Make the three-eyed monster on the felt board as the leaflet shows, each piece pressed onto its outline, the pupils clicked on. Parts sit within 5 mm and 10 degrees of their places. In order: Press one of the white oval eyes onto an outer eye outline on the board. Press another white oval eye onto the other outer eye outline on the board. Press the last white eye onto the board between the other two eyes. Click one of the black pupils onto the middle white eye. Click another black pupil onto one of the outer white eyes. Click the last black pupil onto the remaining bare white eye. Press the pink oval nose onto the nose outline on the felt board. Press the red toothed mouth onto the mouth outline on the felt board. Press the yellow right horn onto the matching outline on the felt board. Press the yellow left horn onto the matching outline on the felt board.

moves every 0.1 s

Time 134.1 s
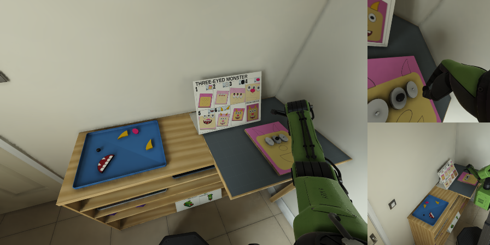C546 R641639368522595478571500570005t515532625i515561626m506544568r490542560e591599290 E493546

R493524506501496501500
R496519503
R498513501500499501500
R499508501
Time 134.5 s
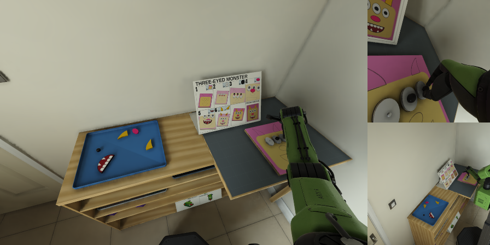C546 R638648370521596480568500573005t515532625i515561626m506544568r490542560e589601290 E493546

R499507501
hold
R500505500500500500500
hold
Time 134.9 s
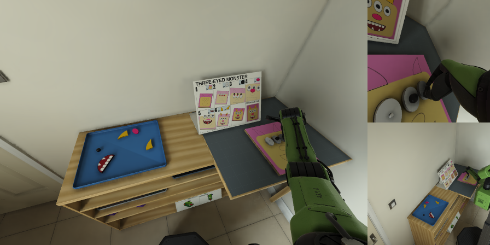C546 R638649370521596480568500574005t514533625i515561626m506544568r490542560e589601291 E493546

Rt503507498i501493499
Rt502506499i500495499
R500501499t500502500i500498500
R500500499t500499500i500501499
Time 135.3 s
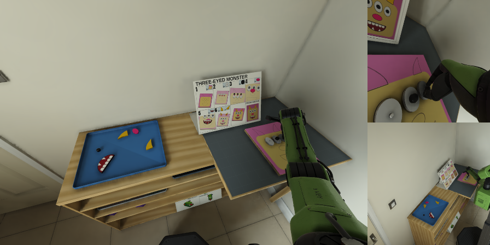C546 R638649370521596481567500574005t514533625i515561626m506544568r490542560e589601291 E493546

R501499500t500498500i500502500
R501498500t500496500i500503500
R501495501t500496500i500504500
R500492500t501494499i500504499m500500502r500499503
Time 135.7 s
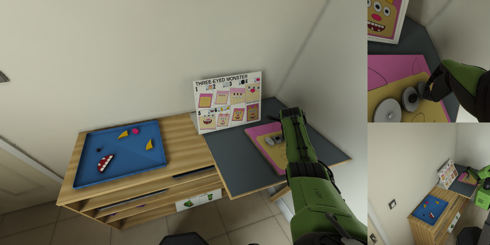C546 R638648370521596480568500574010t514529625i515565626m506544568r490542560e589601291 E493546

R500491499500500499500t501497499r500499504
R499493498m500500502r500499504
Rm500500502r500499503
Rm500500502
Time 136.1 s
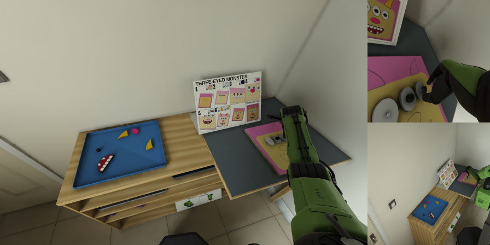C546 R638646370522596480568500574015t514526624i516567625m506544570r490540564e590601290 E493546

Rm500500502
Rm500500502r500500501
Rm500500502
hold
Rm500500502
R499499500
hold
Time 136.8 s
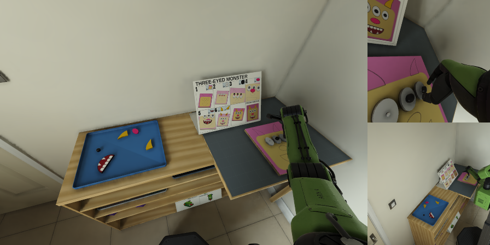C546 R638646370522596480568500574015t514526624i515567625m506544574r490540566e590601290 E493546

hold
R500500500
hold
Rt501505500i500497500
hold
Ri500496500
Rt500504500i500496500
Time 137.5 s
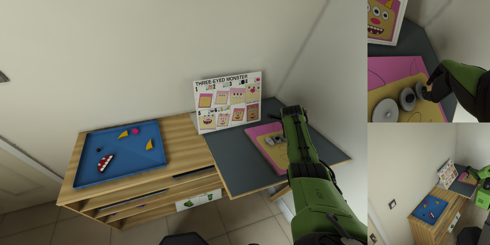C546 R638646370522596480568500574009t515531624i516565625m506544574r490540566e590601290 E493546

hold
Rt500504500i500496500
Rt500504500i500496500
Rt500504500i500496500
